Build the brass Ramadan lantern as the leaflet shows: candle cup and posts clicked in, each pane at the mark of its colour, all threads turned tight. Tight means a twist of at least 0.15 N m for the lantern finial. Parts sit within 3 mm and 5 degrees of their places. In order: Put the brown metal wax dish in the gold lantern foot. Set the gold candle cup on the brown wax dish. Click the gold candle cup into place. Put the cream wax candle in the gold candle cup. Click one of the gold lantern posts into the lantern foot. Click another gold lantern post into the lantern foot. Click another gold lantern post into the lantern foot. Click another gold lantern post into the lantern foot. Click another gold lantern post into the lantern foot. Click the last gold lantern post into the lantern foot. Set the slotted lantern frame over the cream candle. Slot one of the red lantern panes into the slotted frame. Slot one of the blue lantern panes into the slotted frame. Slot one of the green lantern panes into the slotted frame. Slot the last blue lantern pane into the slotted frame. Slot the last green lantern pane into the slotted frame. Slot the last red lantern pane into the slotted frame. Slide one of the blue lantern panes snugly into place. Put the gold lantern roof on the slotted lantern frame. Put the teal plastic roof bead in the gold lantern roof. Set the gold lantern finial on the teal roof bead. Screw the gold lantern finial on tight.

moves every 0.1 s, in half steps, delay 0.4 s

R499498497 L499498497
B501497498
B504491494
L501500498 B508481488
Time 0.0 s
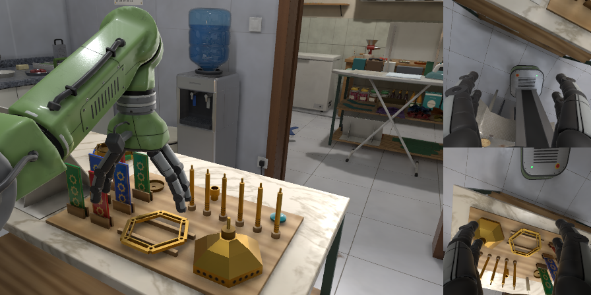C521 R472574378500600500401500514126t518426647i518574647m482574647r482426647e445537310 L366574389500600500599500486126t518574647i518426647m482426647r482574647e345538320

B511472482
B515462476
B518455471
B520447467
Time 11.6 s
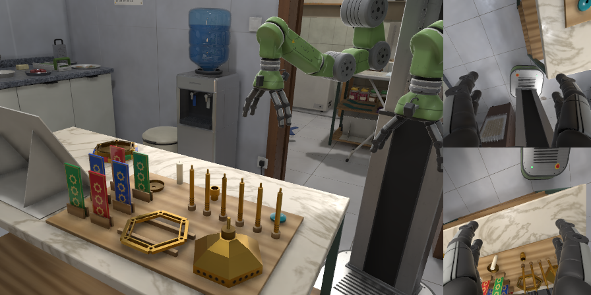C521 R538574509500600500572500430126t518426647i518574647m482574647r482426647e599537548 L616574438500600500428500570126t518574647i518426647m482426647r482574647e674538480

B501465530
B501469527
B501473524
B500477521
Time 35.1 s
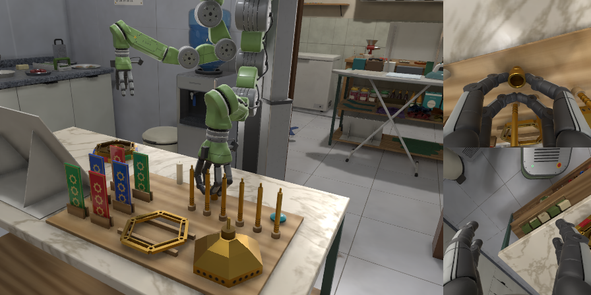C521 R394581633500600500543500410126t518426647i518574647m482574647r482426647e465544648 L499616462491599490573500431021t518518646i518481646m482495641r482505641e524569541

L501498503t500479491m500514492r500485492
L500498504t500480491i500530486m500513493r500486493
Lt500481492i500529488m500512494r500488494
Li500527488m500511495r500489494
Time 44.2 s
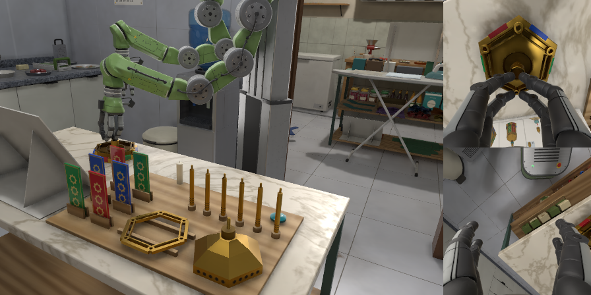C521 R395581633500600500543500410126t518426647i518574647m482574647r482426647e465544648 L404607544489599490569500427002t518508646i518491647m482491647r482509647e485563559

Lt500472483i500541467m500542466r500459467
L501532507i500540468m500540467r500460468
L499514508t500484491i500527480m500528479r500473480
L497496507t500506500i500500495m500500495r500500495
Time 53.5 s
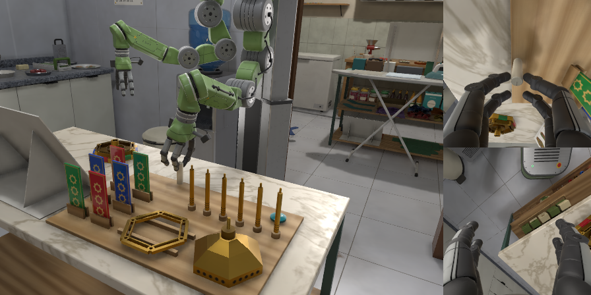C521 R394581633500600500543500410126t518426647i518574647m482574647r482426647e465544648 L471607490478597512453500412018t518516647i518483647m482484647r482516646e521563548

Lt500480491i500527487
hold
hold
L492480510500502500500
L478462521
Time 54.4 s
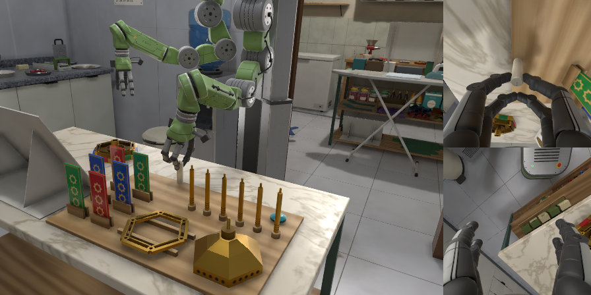C521 R394581633500600500543500410126t518426647i518574647m482574647r482426647e465544648 L469605491478597512453500412013t518514645i518485646m482495642r482506642e521562548

L420474573501502503500
L421476572501504503500
L421478572
L423478572
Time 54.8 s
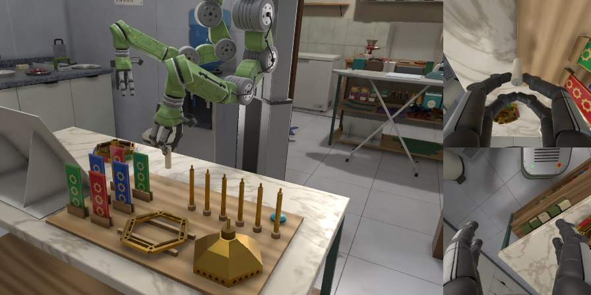C521 R394581633500600500543500410126t518426647i518574647m482574647r482426647e465544648 L456597503478597512452500412013t518514645i518485646m482495642r482506642e517561551

L421478572502502501500
L421478572
L422478570501502503500
L421480572499502502500
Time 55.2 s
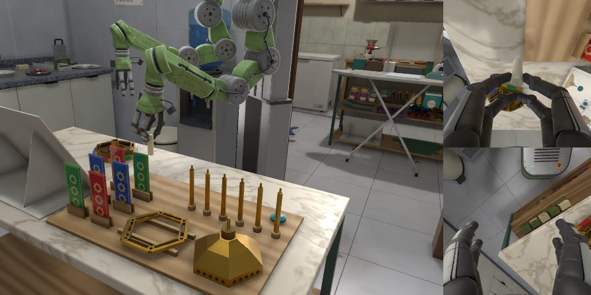C521 R394581633500600500543500410126t518426647i518574647m482574647r482426647e465544648 L439593518478597512450500413013t518514645i518485646m482495642r482506642e511561551

L421482572499502502500
L424484571501502503500
L431492565501502503500
L439500555501502503500
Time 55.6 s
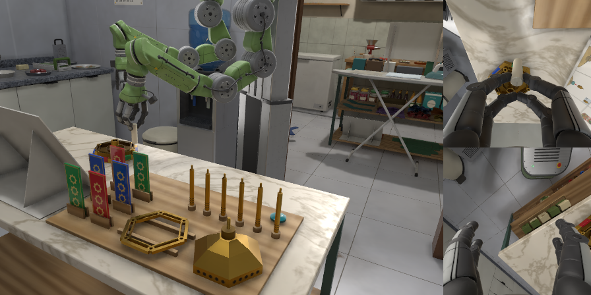C521 R394581633500600500543500410126t518426647i518574647m482574647r482426647e465544648 L423588533478597513449500414013t518514645i518485646m482495642r482506642e500559552

L462514534
L486522514
L499520502
L501510498
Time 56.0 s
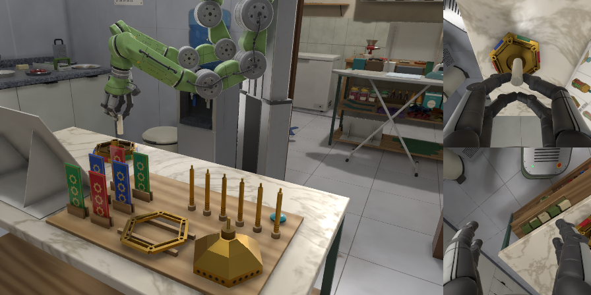C521 R394581633500600500543500410126t518426647i518574647m482574647r482426647e466544648 L407586547479597513448500415013t518514645i518485646m482495642r482506642e488556555

L503504499
hold
hold
hold
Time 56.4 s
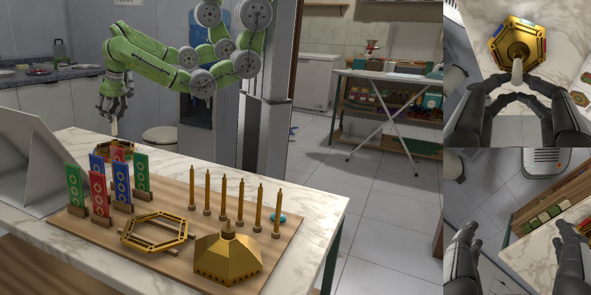C521 R394581633500600500543500410126t518426647i518574647m482574647r482426647e466544649 L403590550478597513447500415013t518514645i518485646m482495642r482506642e488558556

hold
L503498497
hold
hold
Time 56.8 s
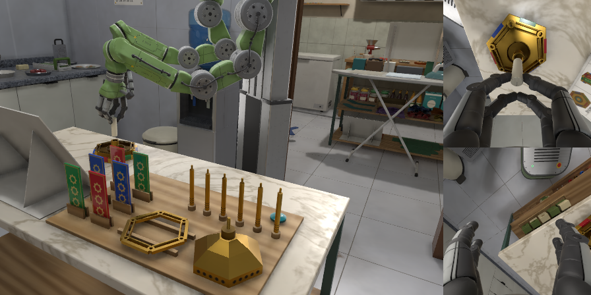C521 R394581633500600500543500410126t518426647i518574647m482574647r482426647e465544649 L403591550478597513447500415013t518514645i518485646m482495642r482506642e488558556

hold
L501510498502500496500
L501518498504500495500
L501520498
L503518499
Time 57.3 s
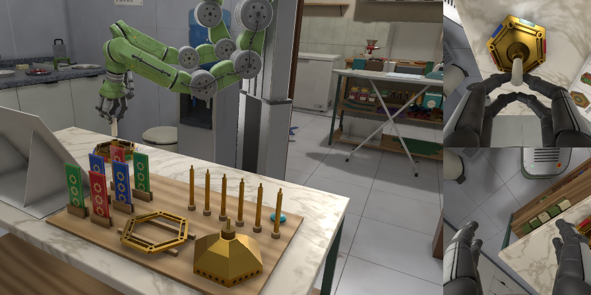C521 R394581633500600500543500410126t518426647i518574647m482574647r482426647e466544649 L403591550478597513447500415013t518514645i518485646m482495642r482506642e488558556

L503516499
L503514499
L502508501
hold
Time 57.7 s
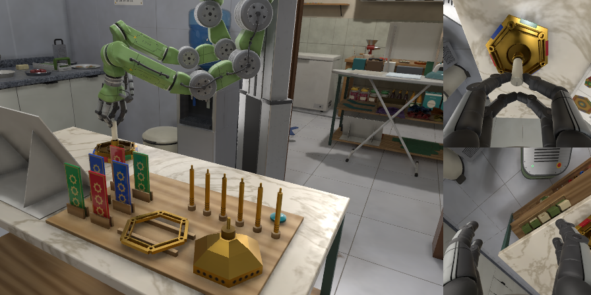C521 R394581633500600500543500410126t518426647i518574647m482574647r482426647e465544649 L403595550480597515447503415013t518514645i518485646m482495642r482506642e487558555

hold
hold
L503508499
L503516499t500486494i500522490m500513494r500487494
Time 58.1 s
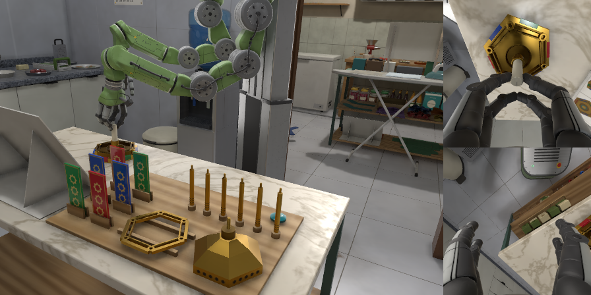C521 R394581633500600500543500410126t518426647i518574647m482574647r482426647e466544649 L403597550480597515448502415013t518514645i518485646m482495642r482506642e488559555

Lt500495498i500508497m500505498r500496498
Lt500501500i500499500m500499500r500501500
Lt500501500i500499500r500501500
Lt500502500i500499500m500499500r500501500
Lt500502500i500498500m500498500r500502500
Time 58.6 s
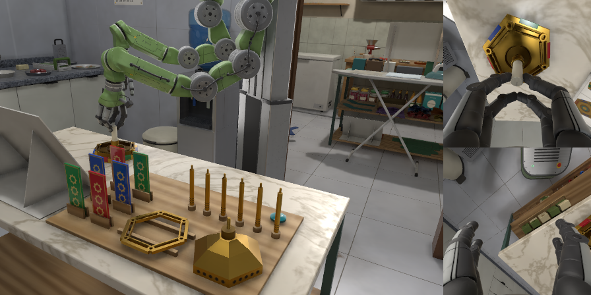C521 R394581633500600500543500410126t518426647i518574647m482574647r482426647e466544649 L403599549480597515447502415014t518514645i518485646m482495643r482506642e488560555

L502494501t500506500i500495500m500492501r500508501
L504472502t500506500i500494500m500488502r500511502
L506450496t500501501i500499501m500491503r500508503
L523448475498496499500i500501500m500494502r500505502
